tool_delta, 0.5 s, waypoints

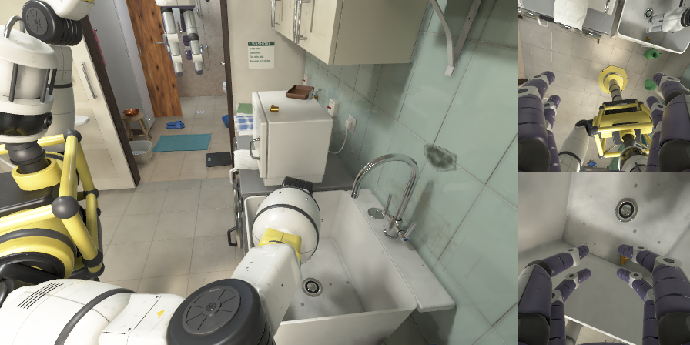R 96 802 635, -4 99 16, 46 16 -87, 60, tips 29 -43 234, 29 43 235, -29 43 234, -29 -43 234. L -251 177 921, 0 100 0, 34 0 -94, 202, tips 29 117 235, 29 -117 235, -29 -117 234, -29 117 235. Camera 1059, 0 57 82, 100 0 0

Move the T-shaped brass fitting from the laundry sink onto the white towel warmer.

R437593676480503522501t500500501i500500500m500500500r500500500 L500500500500500500500
